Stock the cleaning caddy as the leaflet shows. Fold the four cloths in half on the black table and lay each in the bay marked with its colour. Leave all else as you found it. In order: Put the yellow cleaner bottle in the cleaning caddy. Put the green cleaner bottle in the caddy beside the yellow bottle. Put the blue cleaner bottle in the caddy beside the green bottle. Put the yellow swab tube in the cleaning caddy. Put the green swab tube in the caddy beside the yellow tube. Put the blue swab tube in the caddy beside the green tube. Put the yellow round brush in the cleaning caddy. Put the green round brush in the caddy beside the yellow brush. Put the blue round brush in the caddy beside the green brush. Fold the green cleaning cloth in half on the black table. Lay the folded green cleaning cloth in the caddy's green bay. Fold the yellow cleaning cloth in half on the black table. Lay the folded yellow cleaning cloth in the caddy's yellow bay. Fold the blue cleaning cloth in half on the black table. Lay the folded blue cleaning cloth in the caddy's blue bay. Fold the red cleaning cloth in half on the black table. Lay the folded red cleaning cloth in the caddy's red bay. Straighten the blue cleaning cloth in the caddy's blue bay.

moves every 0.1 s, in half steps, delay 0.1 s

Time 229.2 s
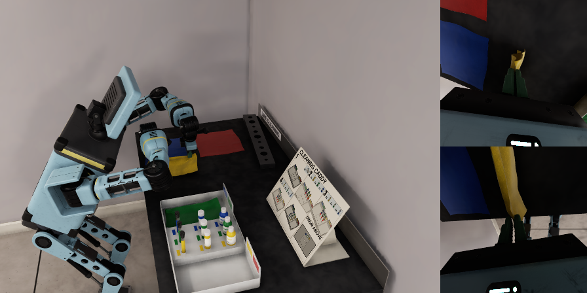C532 R411777662493596527524528407006e434732573 L456776673493596527524528407002e420721725

R510518460498500500500 L510518462
R512520460 L510522460
R510524460 L510524460
R510526462 L510524462
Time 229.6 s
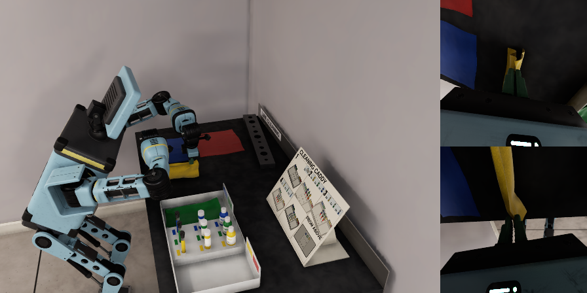C532 R413780654493596526524527407006e434735564 L457780666493596527524528407002e423723717

R510528464498500500500 L510528464
R508530466e494508468 L510530466498500498500
R508532468498500500500e494508468 L508532468
R508532470498500498500e496518470 L508532470
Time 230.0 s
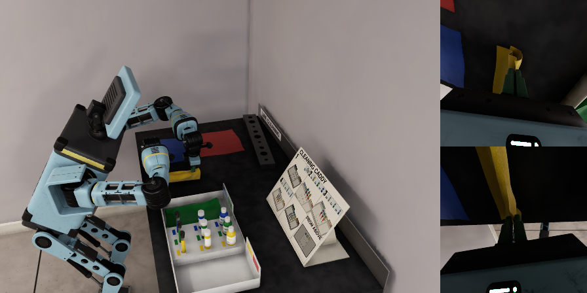C532 R415787645493596525524526407006e434738556 L460786656493596526524527407002e426726710

R508534472e496522474 L508534474498500500500e508516472
R508530476 L506530476
R506530480 L506530480
R504530482 L504532482
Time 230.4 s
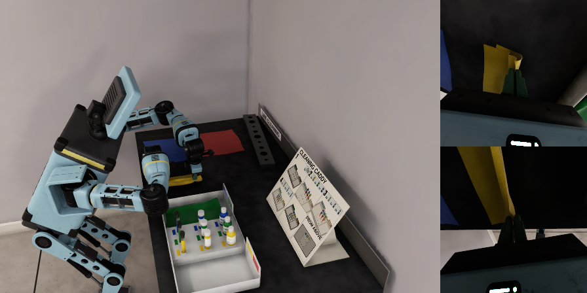C532 R417794639494597525524526406006e432742549 L462793650494597525525526407002e427730704

R504524486 L504524486
R502522488 L502522490
R502516492 L502514494
R502508496 L502510496
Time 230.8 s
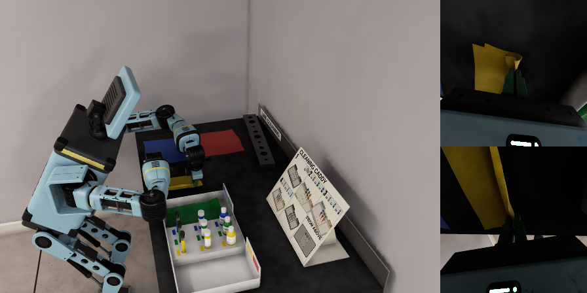C532 R418800635493597525524526406006e431746546 L462799647494597525524526407002e428734700

R500504498
R500502500
hold
hold
R500500500500500500525 L500500500500500500529
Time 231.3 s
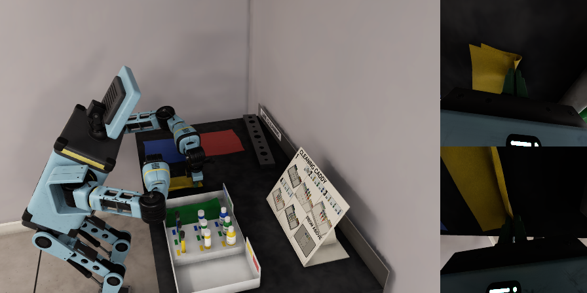C532 R418801635493597525524526406006e431747545 L463800647494597525524526407002e428735700

hold
hold
hold
hold
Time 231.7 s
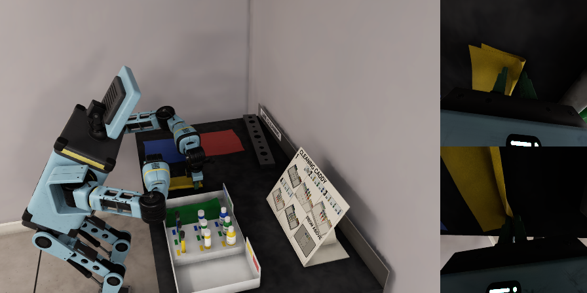C532 R418801635493597525524526406006e431747545 L463800647494597525525526407025e428735700

hold
hold
hold
R500498500496500500500 L500498498496500500500
R500494500492500498500 L500494498492500498500
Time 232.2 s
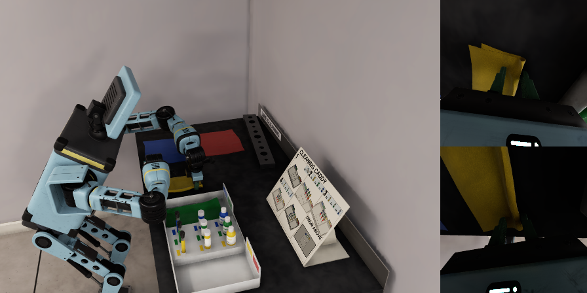C532 R418801635493597524524525406031e431747545 L463800647494597525524525406031e428735700

R500490500488500496500 L500490500488500496500
R500490500482500496500 L500488502482500496500
R500492502478500494500 L500490502478500494500
R498494506476500494500 L498494506476500494500
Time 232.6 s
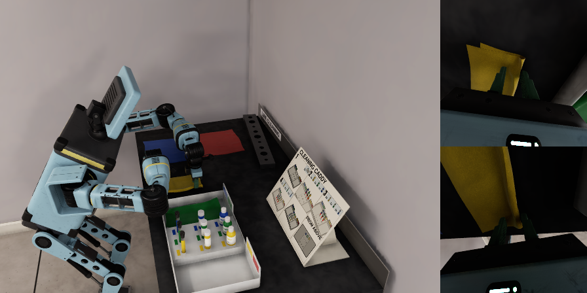C532 R418799635496599513525514404031e433743550 L463798646497599514525514404031e428734705

R498494506480500496500 L498496506480500496500
R498496506486500496500 L500496504486500496500
L500498500492500498500
R500500500498500500500
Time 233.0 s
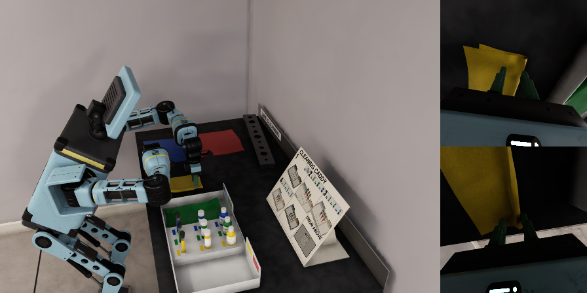C532 R418798636500600501525500403031e434738560 L462797647500600501525500403031e426735715

L500500500
hold
R498500500500500500497
R500502498 L500502498
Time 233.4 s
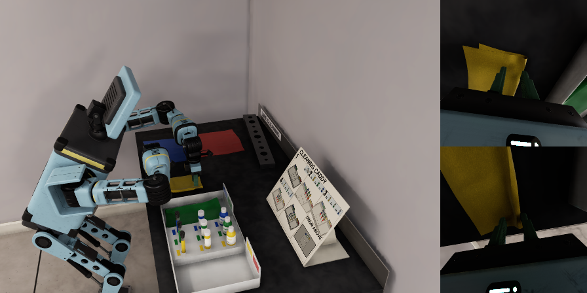C532 R418798636500600500525500403031e434738561 L462797647500600500525500403031e426735716

R502506496502500500495 L502504496502500500500
R502508494504500500500 L502508494504500502500
R502510494504498502500 L502510492504500502500
R502512496504498502500 L502512494504500500500
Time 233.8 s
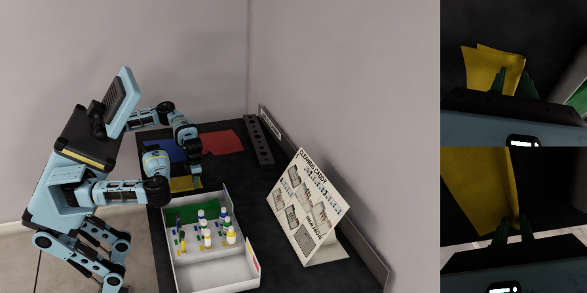C532 R418799635500600502525502403023e434739559 L463798646499600502525502403031e427735714

R502514496504500500500 L502512496504500500500
R500514498 L500514498504500502500
R500512500502500500497 L500514500
R500510500 L500512500502500500500
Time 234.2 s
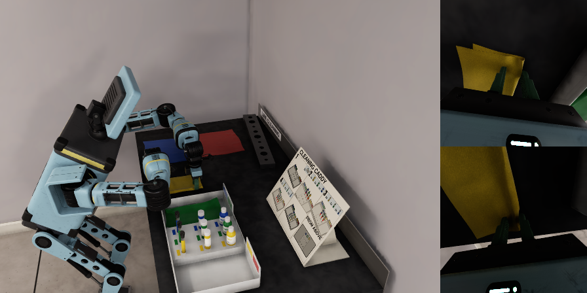C532 R418802634499600504526504403023e434741557 L463801646498600505525505403031e427736711

R500510500 L500510500
R500508500 L500508500
R500506500 L500506500500500500497
L500506500500500500496
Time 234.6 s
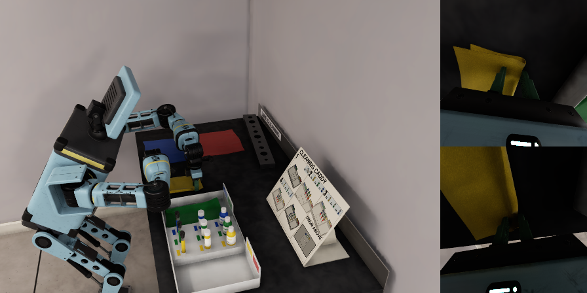C532 R418803634499600505526505404020e434742557 L463803646499600505525505403031e428737711

L500506500500500500509
hold
hold
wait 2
L502506500500500502495
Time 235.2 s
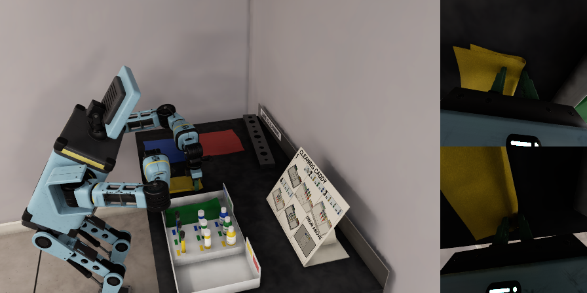C532 R418803634499600505526505404020e434742557 L463803646499600505525505403030e428737711

L502506498
L502506498502500500495
R500506500500500502496 L502504498502500500493
R500506502e500496504 L502504498
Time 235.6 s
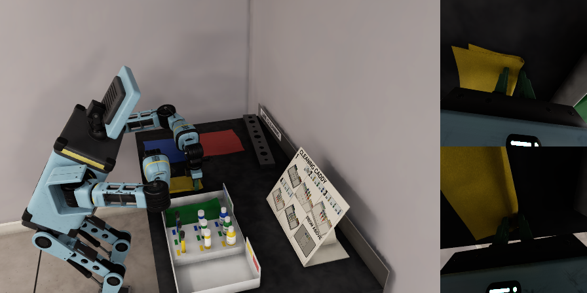C532 R418803634499600505526505404018e434742557 L463803645499600505525505403018e428738710

R500506504500500500495 L502504498500500500497
R498506506 L502504496
R498506506500500500495 L502504496500500500494
R498506508 L502504492
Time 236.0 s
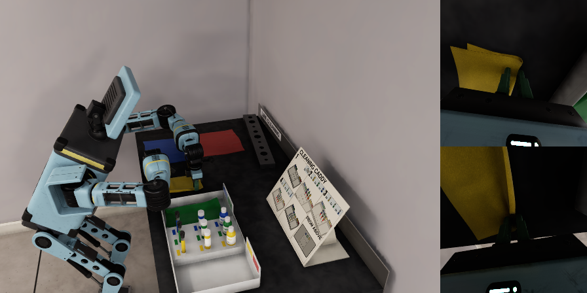C532 R418803635499600505526505404007e434742557 L463803644499600505525505403009e428738710

R496508508500500502497 L502504490500500500497
R496508508 L502506492
L502504496500500500497
hold
